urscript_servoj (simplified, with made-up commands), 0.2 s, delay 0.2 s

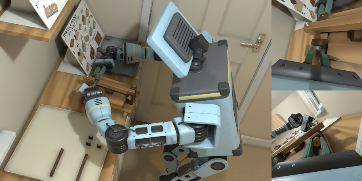R joints 66 39 -42 67 -37 67 -71, 590 -189 76, 16 99 -1, 91 -15 -39, 25. L joints 103 22 -90 83 -96 37 -50, 613 -42 74, 33 -67 -67, -84 12 -53, 21. Torso joints 429. Base. Camera 266 1184 1380, 5 -71 -71, -98 -17 10
right: servoj([1.1496, 0.6721, -0.7333, 1.1632, -0.6373, 1.1764, -1.2349])
right: rq_move(198)
left: servoj([1.8054, 0.3864, -1.5673, 1.4451, -1.6785, 0.6450, -0.8759])
left: rq_move(206)
set_torso([0.429])
set_base([0.000, 0.000, 0.0000])

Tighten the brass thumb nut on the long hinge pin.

right: servoj([1.1442, 0.6647, -0.7161, 1.1559, -0.6523, 1.1864, -1.3933])
right: rq_move(163)
left: servoj([1.8142, 0.3505, -1.5501, 1.3602, -1.5288, 0.7437, -0.9542])
left: rq_move(170)
set_base([0.000, 0.000, 0.0001])
